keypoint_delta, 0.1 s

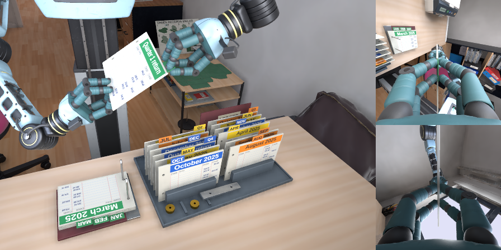R -171 332 589, 80 -56 22, -50 -82 -26, 0, tips 18 -6 129, 19 7 130, -19 7 130, -19 -7 130. L -22 247 565, -82 53 -21, -48 -84 -25, 1, tips 19 8 131, 19 -9 131, -19 -9 131, -19 8 131. Base. Camera 1438, 4 59 81, 100 -6 0

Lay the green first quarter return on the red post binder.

R500500500t500522486i500466474m500466474r500533475 L522485506492487496506512503t500509500i500492500m500492499r500507500 B500500500
